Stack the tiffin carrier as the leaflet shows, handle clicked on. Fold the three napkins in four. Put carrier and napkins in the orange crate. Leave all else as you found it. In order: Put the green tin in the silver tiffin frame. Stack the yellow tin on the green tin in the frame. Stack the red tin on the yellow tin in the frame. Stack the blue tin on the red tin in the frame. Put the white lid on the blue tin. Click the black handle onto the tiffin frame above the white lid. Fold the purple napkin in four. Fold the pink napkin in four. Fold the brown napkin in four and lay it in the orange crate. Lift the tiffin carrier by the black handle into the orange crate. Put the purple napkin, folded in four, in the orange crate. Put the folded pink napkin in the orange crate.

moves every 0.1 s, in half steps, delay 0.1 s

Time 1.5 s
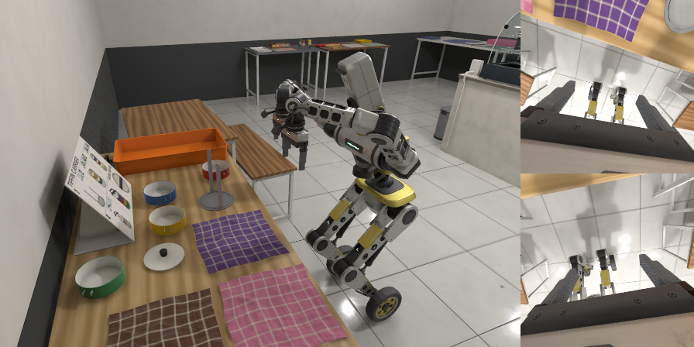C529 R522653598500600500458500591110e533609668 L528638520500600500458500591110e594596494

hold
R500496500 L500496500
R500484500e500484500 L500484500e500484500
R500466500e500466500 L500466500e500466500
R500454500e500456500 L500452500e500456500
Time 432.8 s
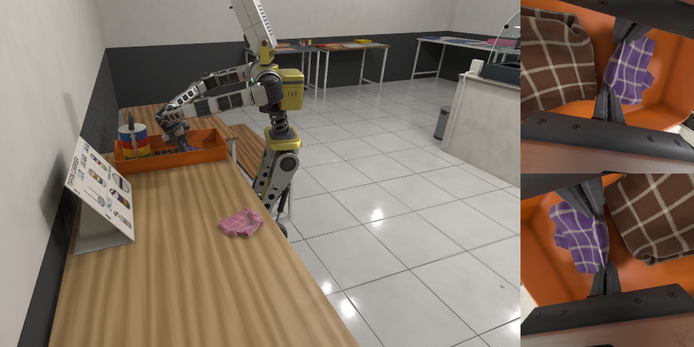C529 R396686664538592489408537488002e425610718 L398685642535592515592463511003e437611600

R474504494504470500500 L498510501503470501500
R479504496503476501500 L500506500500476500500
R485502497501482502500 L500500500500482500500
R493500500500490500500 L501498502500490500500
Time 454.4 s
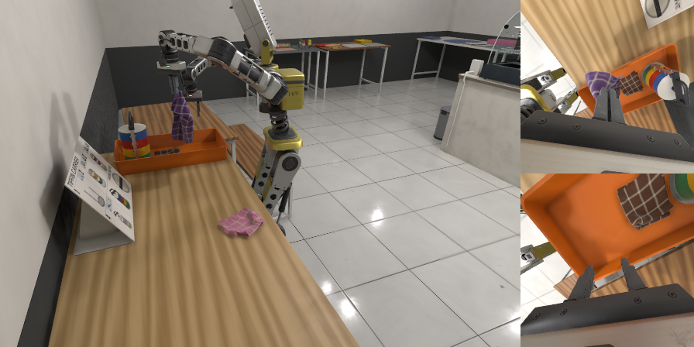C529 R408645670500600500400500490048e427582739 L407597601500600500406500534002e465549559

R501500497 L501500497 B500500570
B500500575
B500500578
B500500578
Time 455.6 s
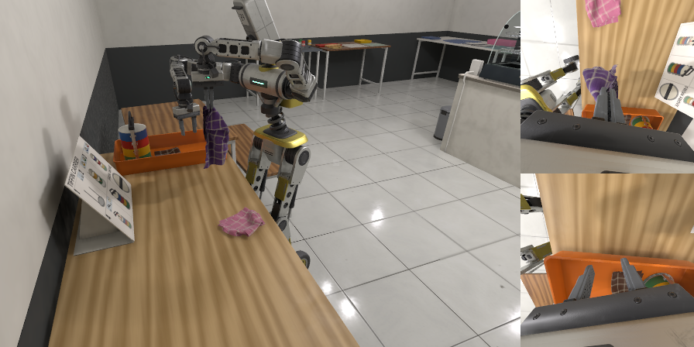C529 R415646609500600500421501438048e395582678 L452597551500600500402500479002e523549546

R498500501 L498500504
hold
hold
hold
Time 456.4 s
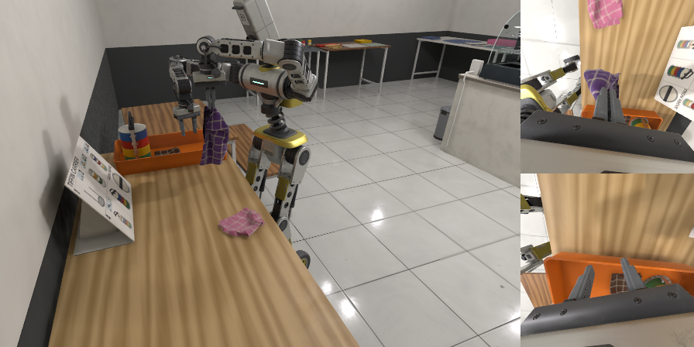C529 R415646608500600500422500438048e394582677 L452597550500600500403500478002e524549546

R511506487487504494500
R515506482481506490504
R519508477477508488500
R522510474473510486500
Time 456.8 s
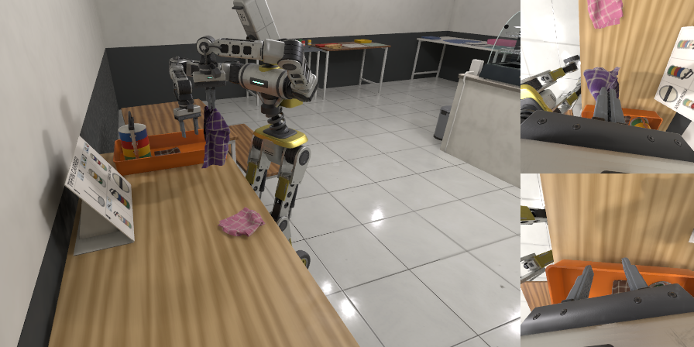C529 R417647606505599491420499440052e394584679 L452597550500600500403500478002e524549546

R522510471472510484500
R522510471472510484500
R522510471470510485503
R522510471470510485504
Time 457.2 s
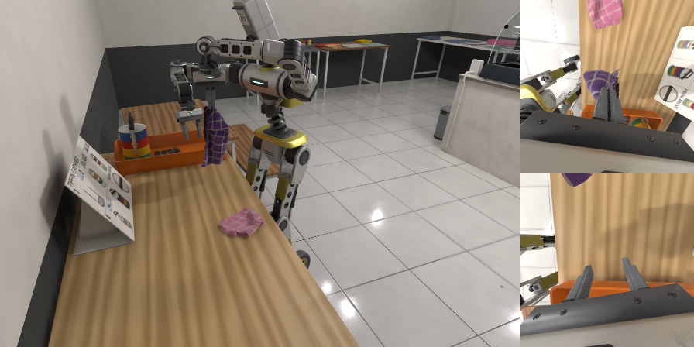C529 R422649600515595471415497447052e393589684 L452597550500600500403500478002e524549546

R522508471470510485500
R523508473472510484500
R522508474472510484500e502520520
R521508472470510485500
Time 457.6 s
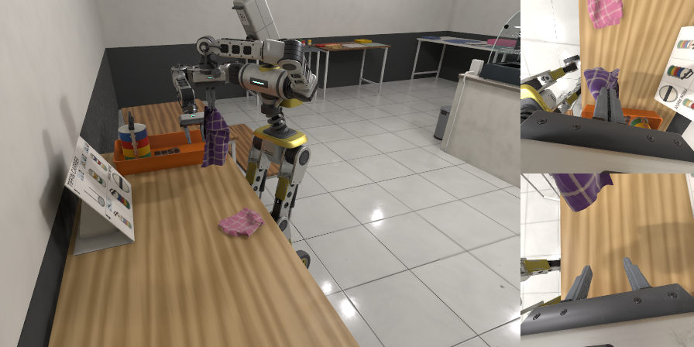C529 R426650594521586453412496453056e393595689 L452597550500600500403500478002e524549546

R521508472470510485503
R522506474472510484500
R519504477475508485500
R515504482480506489500
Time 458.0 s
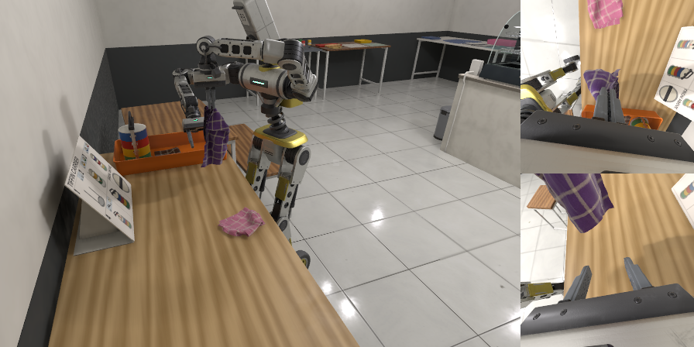C529 R432652588527569433408498462059e394600692 L452597550500600500403500478002e524549546

R511504487484506493500
R507502492490504494500
R504500495494502497500
hold
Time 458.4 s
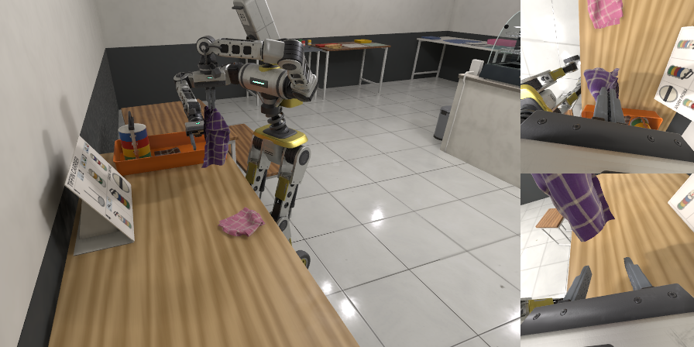C529 R434653585528558424406500465059e395605693 L452597550500600500403500478002e524549546

hold
hold
hold
hold
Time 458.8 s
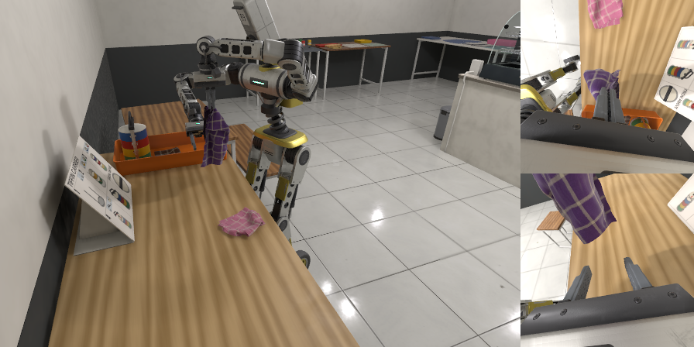C529 R434653584528557423406500466059e395606693 L452597550500600500403500478002e524549546

hold
hold
R498500501
R493500511504500500500
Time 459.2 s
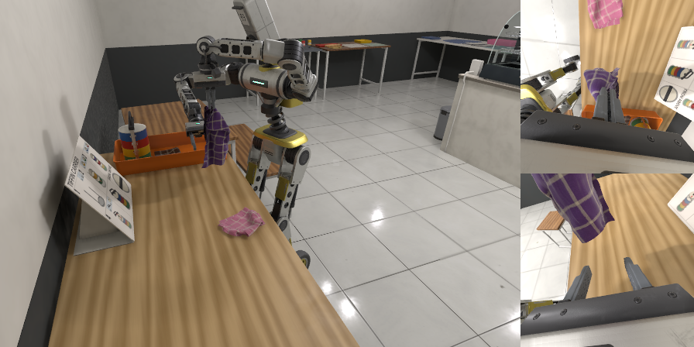C529 R434653584528557423406500466059e395606693 L452597550500600500403500478002e524549546

R488498523508500502494
R484494540515498505500
R477492552518496508493 L498500501
R469490566524496509500 L492506509500496500500
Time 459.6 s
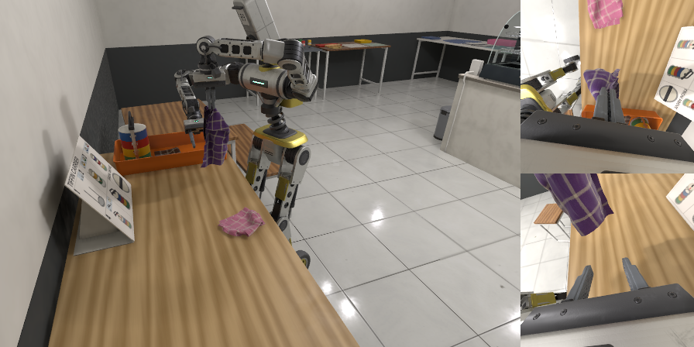C529 R431652591527564428406500465046e395603697 L452597550500600500403500478002e524549546

R464490578529494511494 L484512521500494500500
R463492584532494511500 L472518532500490500500
R465494583530494512500 L462522543500486500500
R467500582530494512500 L452530553500482500500
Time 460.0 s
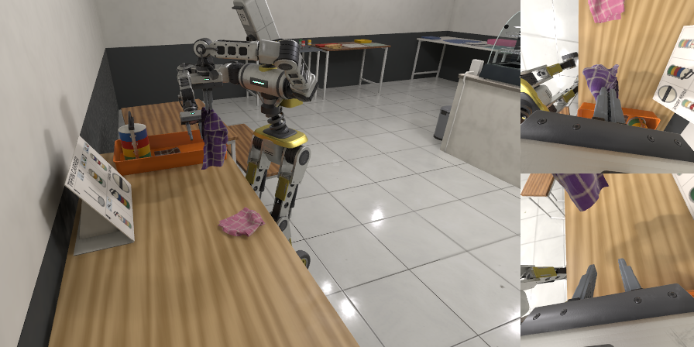C529 R425650605524577442407500462040e397596707 L449599554500600500404500473002e520549548

R468506581531494514500 L444536563500478500500e443502533
R472510579530494515500 L440540565500478500500e437504539
R472512579530494515500 L440540565500480500500e436510542
R471514577530494515500 L440540565501482502500
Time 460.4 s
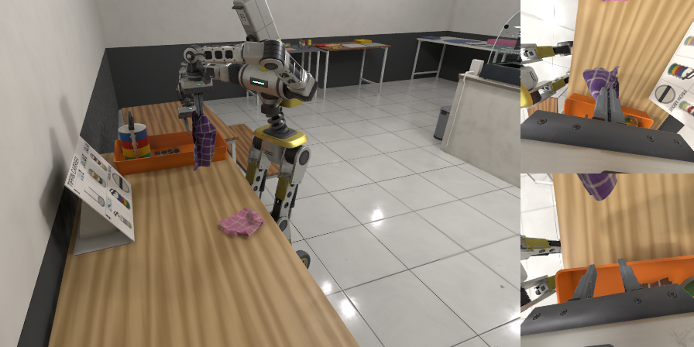C529 R417651624517591463409499458040e400593715 L436607568501600500409501458002e508550554

R471512577531494514500 L439540566499482503500
R472512579531494514500 L440542565498482501500
R472510576529494513500 L442540564500482500500
R476510567525494511500 L449534555500484500500
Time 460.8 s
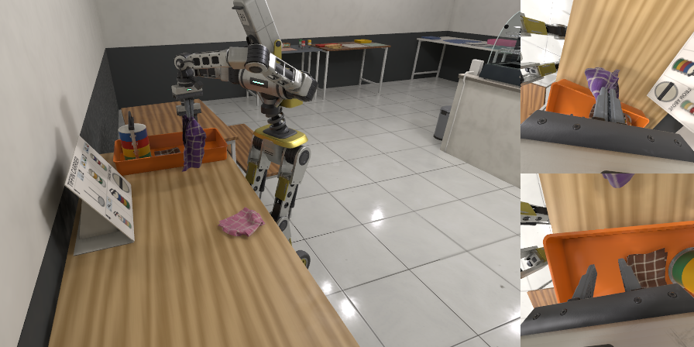C529 R411654641508598484412500453040e403593720 L423616582500600500416500446002e495555564

R479508556522496510500 L457528546501488502500e457524546
R485506541517496509500 L468522532501490502500e470518536
R489502529510498506500 L476516523e479512528
R495500515506498503500 L488508511500496500500e488508516
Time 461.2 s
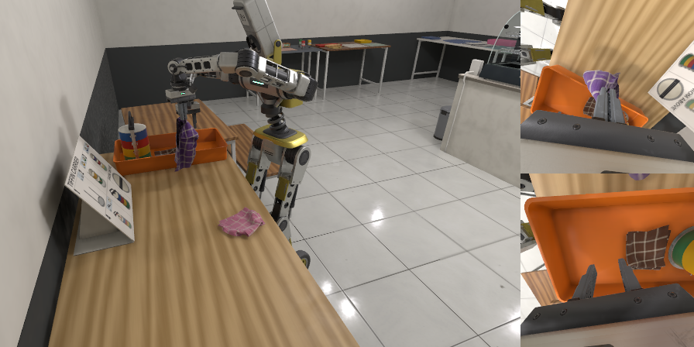C529 R407655652501600498413500450040e405593724 L415622591500600500421500439002e485561573

L496502505
hold
R500500500
hold
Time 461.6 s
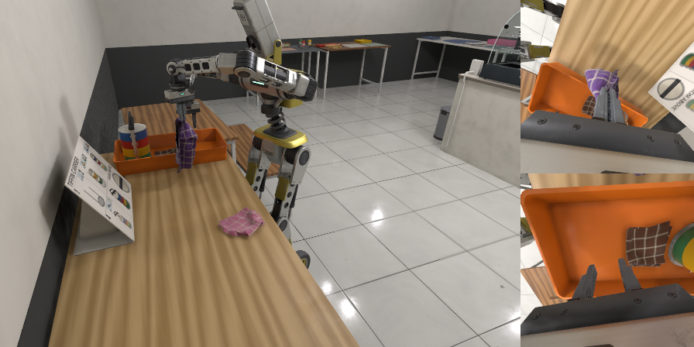C529 R407655653500600500414500450040e406593724 L414622592500600500422501438002e483562576

hold
hold
hold
hold
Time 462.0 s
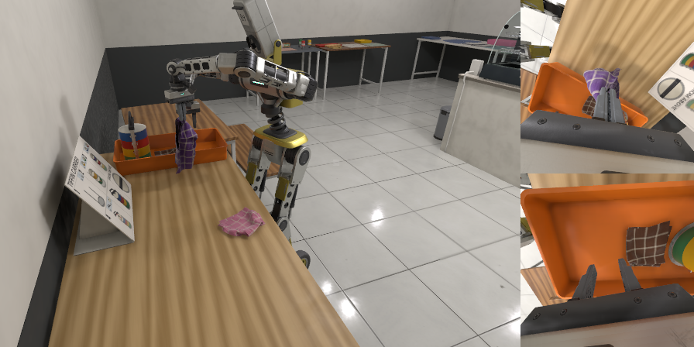C529 R407655653500600500414500450040e406593725 L414622592500600500422501438002e483562575

hold
hold
hold
hold
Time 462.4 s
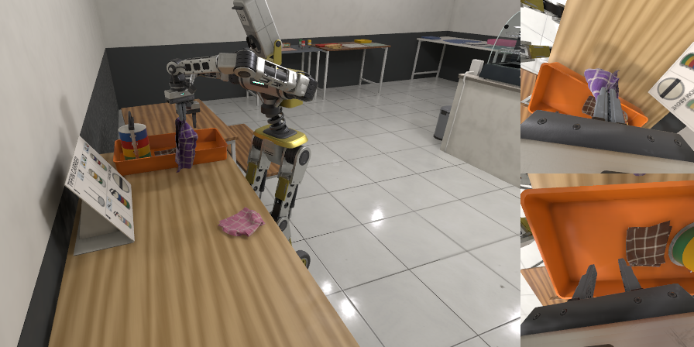C529 R407655653500600500414500450040e406593725 L414622592500600500422501438002e483562575

hold
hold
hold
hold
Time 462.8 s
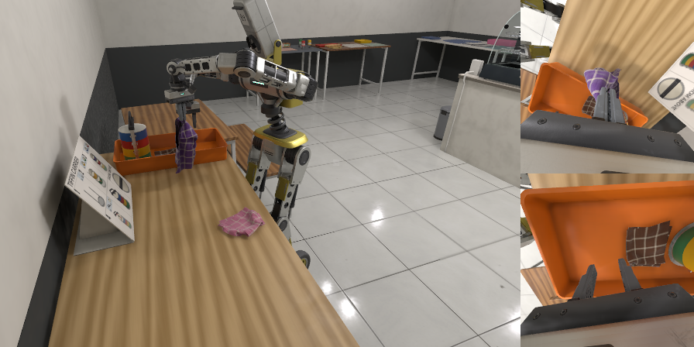C529 R407655653500600500414500450040e406593725 L414622592500600500422501438002e483562575

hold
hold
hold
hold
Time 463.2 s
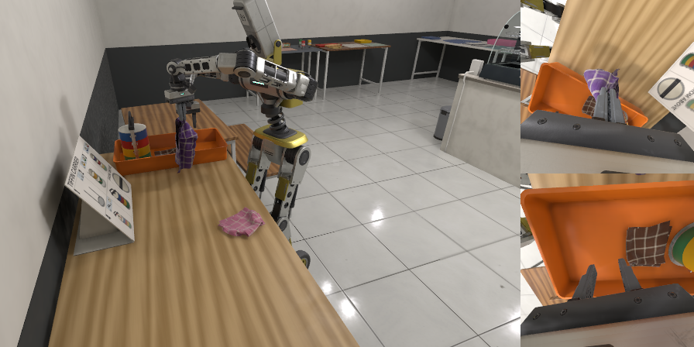C529 R407655653500600500414500450040e406593725 L414622592500600500422501438002e483562575

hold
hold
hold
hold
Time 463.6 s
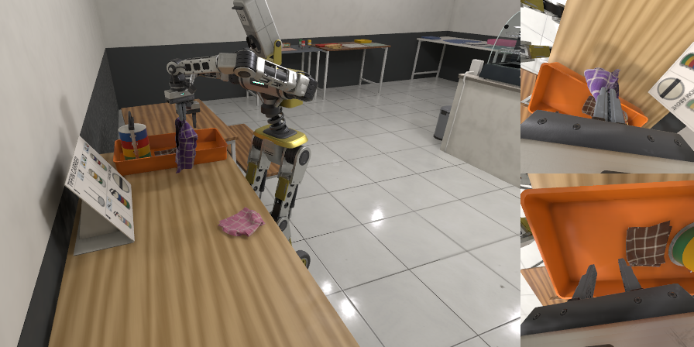C529 R407655653500600500414500450040e406593725 L414622592500600500422501438002e483562575

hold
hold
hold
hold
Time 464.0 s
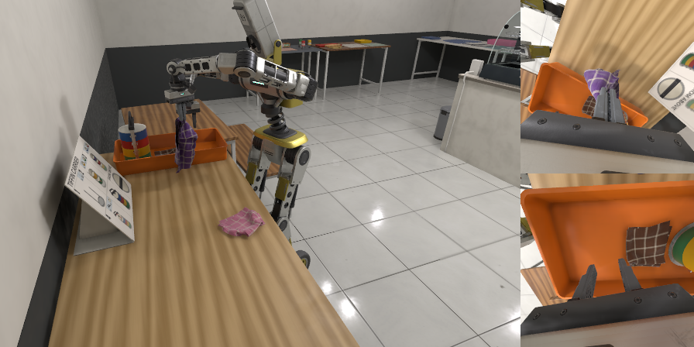C529 R407655653500600500414500450040e406593725 L414622592500600500422501438002e483562575

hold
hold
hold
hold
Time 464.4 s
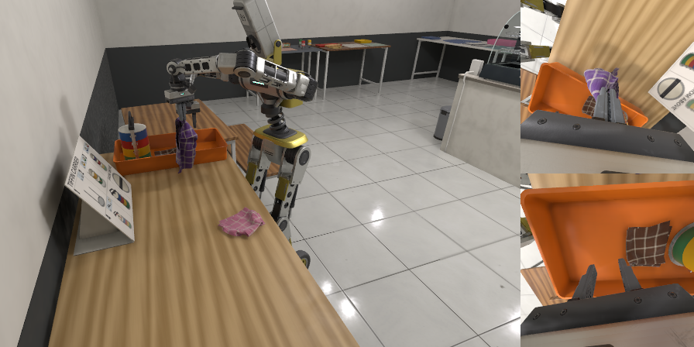C529 R407655653500600500414500450040e406593725 L414622592500600500422501438002e483562575

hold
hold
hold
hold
